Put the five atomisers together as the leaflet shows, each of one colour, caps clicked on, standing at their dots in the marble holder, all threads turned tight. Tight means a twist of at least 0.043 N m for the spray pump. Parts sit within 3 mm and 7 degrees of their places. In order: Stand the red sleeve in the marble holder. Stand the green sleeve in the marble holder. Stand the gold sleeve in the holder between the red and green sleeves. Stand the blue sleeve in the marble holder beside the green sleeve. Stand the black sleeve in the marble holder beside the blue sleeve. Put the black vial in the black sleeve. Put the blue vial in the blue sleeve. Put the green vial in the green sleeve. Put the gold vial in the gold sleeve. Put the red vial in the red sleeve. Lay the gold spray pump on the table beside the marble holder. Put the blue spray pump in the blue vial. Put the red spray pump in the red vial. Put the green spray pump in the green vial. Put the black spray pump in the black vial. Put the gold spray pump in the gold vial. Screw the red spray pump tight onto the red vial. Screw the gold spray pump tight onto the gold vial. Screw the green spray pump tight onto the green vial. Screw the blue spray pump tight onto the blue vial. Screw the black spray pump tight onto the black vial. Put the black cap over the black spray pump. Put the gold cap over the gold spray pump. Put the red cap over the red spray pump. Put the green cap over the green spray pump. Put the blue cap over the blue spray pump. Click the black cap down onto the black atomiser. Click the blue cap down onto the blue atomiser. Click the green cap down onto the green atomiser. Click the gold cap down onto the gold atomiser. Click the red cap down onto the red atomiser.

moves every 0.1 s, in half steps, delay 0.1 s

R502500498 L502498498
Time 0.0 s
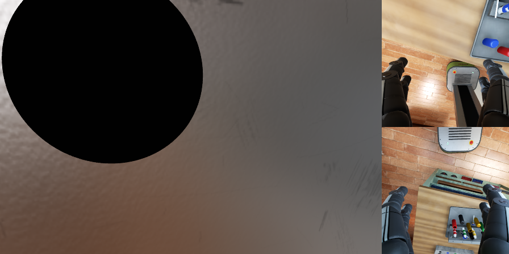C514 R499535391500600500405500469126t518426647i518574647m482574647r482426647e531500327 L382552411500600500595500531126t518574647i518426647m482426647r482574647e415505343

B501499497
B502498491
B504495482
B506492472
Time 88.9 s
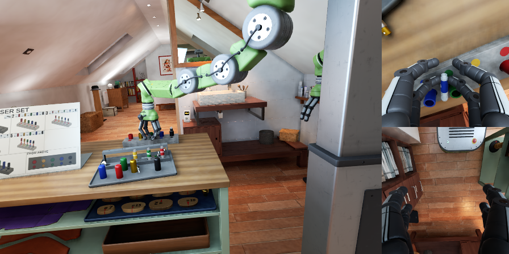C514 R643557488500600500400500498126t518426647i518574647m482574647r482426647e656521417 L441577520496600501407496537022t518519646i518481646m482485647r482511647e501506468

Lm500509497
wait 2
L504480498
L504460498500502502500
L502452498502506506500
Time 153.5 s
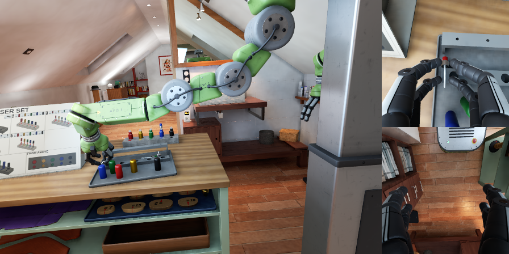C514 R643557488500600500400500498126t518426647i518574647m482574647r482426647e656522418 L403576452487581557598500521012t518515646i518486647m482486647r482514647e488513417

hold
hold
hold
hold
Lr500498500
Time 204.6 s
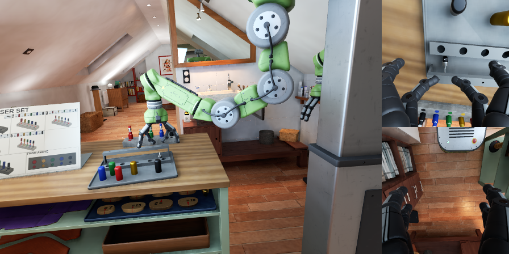C514 R643557488500600500400500498126t518426647i518574647m482574647r482426647e656522418 L461566463498600509403500478126t518582641i518420641m482480646r482520647e528532430

Lt500498502i500497500
Lt500509495i500493497
Lt500516491i500489494
Li500490495
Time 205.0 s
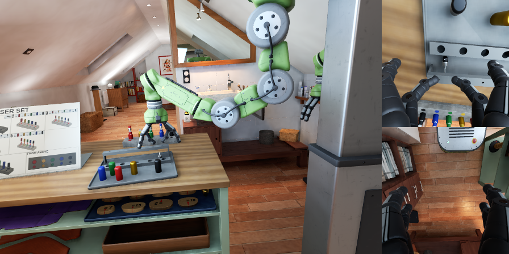C514 R643557488500600500400500498126t518426647i518574647m482574647r482426647e656522418 L461566463498600509403500478126t518583642i518416640m482480646r482520647e528532430

Lt500508494i500493496
Lt500508494i500494496
Li500494496
hold
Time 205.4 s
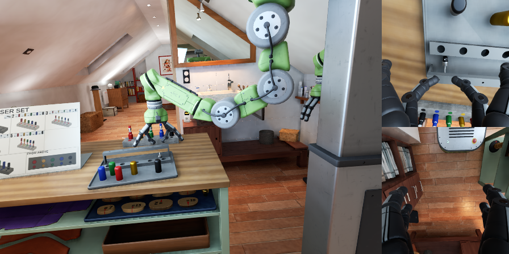C514 R643557488500600500400500498126t518426647i518574647m482574647r482426647e656522418 L461566463498600509403500478126t518598632i518405634m482480646r482520647e528532430

Li500496497
Lt500499500
Lt500499501
Lt500499501
L502502498t500498501
L502522500t500499500
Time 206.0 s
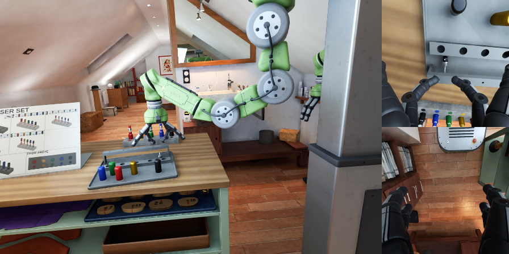C514 R643557488500600500400500498126t518426647i518574647m482574647r482426647e656522418 L461566463498600509403500478126t518601630i518399630m482480646r482520647e528533430

L502542500t500499500e510520496
L502548500t500499500e514518496
Re500498500 L502544498t500499500e510520496
L502538500t500501500
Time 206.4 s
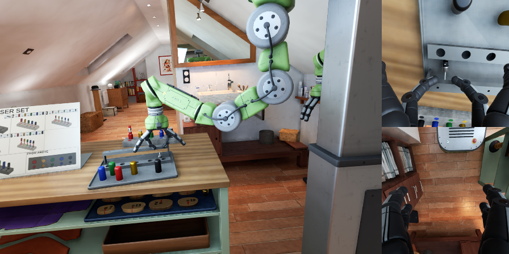C514 R643557488500600500400500498126t518426647i518574647m482574647r482426647e656522417 L461575463498600509403501478126t518599631i518399630m482480646r482520647e530537429

L502532498t500499501
L502524498t500499501
L502518498t500500499
L502512500t500501499
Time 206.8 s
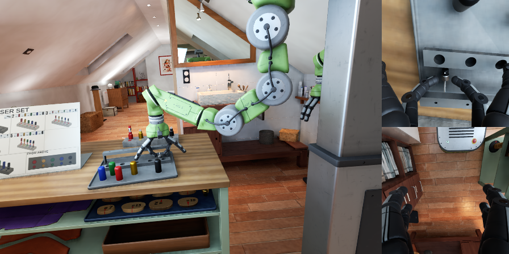C514 R643557488500600500400500498126t518426647i518574647m482574647r482426647e656521417 L461582463498600509402500478126t518599632i518399630m482480646r482520647e530539429

L502508498
Lt500499501
Lt500500501
hold
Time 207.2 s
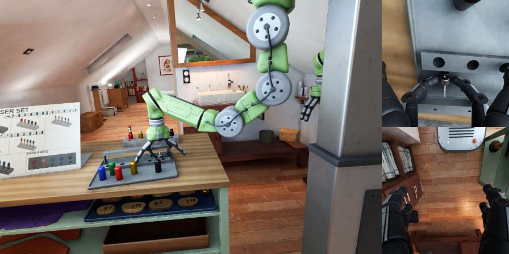C514 R643557488500600500400500498126t518426647i518574647m482574647r482426647e656521417 L461584463498600509403500478126t518599631i518399630m482480646r482520647e531540428

Lt500501499
Lt500501499m500508500r500491500
Lm500510499r500489499
Lt500499500m500511499r500489498
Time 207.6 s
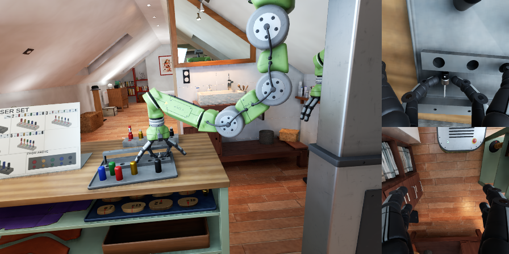C514 R643557488500600500400500498126t518426647i518574647m482574647r482426647e656521417 L461584463498600509403500478126t518600631i518399630m482483646r482517647e531540428

Lt500499500m500512497r500487496
Lm500513497r500486496
hold
Lt500499501
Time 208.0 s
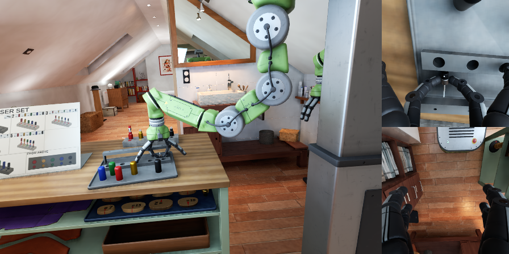C514 R643557488500600500400500498126t518426647i518574647m482574647r482426647e656521417 L461584463498600509403500478126t518599631i518399630m482485647r482513647e531540428

hold
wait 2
L502488500
L502476496
L504474484
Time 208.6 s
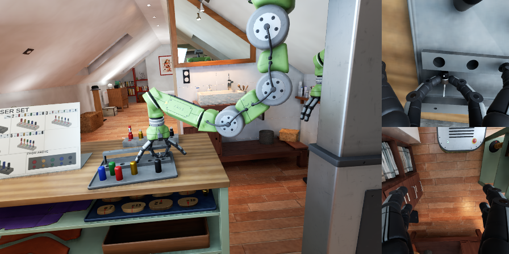C514 R643557488500600500400500498126t518426647i518574647m482574647r482426647e656521417 L461582463498600509403500478126t518598632i518399630m482485648r482513648e531539429

L505480472
L507486466
L509490464
L509492464
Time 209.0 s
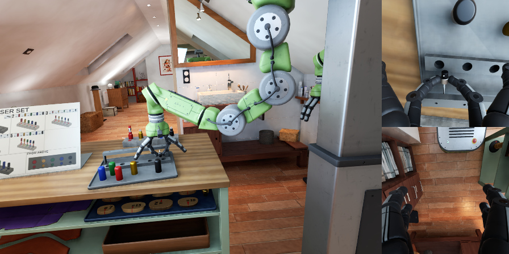C514 R643557488500600500400500498126t518426647i518574647m482574647r482426647e656521417 L462578457498600509403500478126t518598632i518399630m482485648r482513648e533539426

L507490466
L505478474
L502462486500500502500
L502448492500504504500e500470498
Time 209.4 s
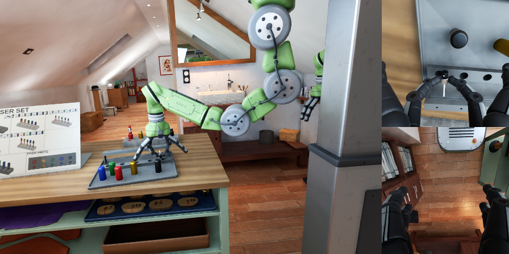C514 R643557488500600500400500498126t518426647i518574647m482574647r482426647e656521417 L463576452498600510403500478126t518598632i518399630m482485648r482513648e534538424

L500438500500510508500
L495440524500524518500
L485446552501536530500
L478454573499542538500
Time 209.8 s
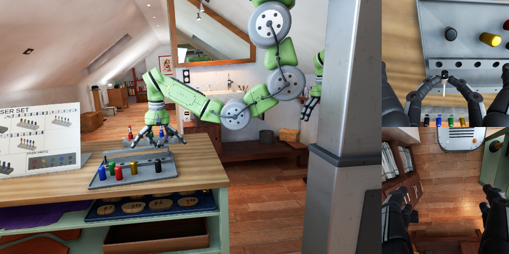C514 R644557488500600500400500498126t518426647i518574647m482574647r482426647e656521417 L461562455488599511401489491126t518598632i518399630m482485648r482513648e534534426

L476466583495546540500
L476474585493546542500
L478476583491546544500
L478476581487544546500
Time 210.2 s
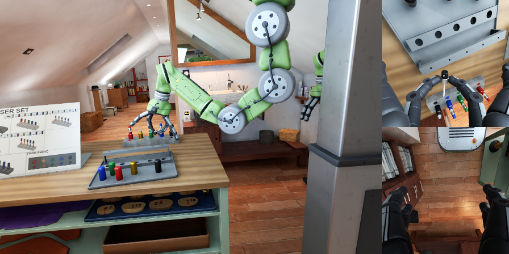C514 R643557488500600500400500498126t518426647i518574647m482574647r482426647e656521417 L456556470467593514409464520126t518598632i518399630m482485648r482513648e534539430

L480476581483542546500
L482478578479540547500
L482478578477538547500
L482478578475536547500
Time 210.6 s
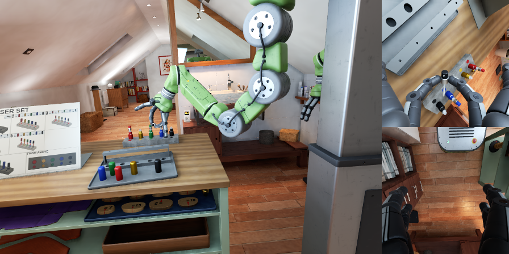C514 R644557488500600500400500498126t518426647i518574647m482574647r482426647e656521417 L450550491440578518441441556126t518598632i518399630m482485648r482513648e536544437

L484478578473534549500
L488478580469530549500
L492478578467528547500
L500482568471522539500
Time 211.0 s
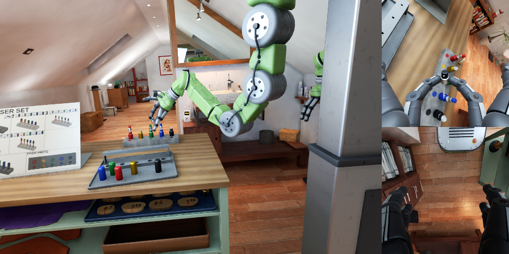C514 R643557488500600500400500498126t518426647i518574647m482574647r482426647e656521417 L446546507423560520474441577126t518598632i518399630m482485648r482513648e538544441

L507488554477514533500
L511488548481512529500
L527486547477512531500
L555486549467514539500
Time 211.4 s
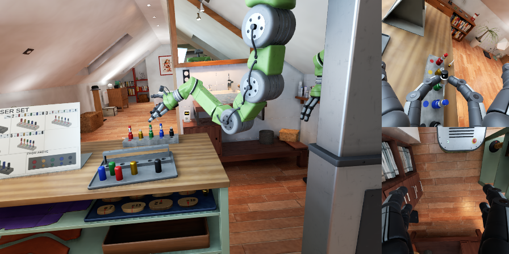C514 R643557488500600500400500498126t518426647i518574647m482574647r482426647e656521417 L447541522411540520501456590126t518598632i518399630m482485648r482513648e541540446

L575490542463514543500
L581498530467510539500
L572512518471506533500
L556526511475504529500
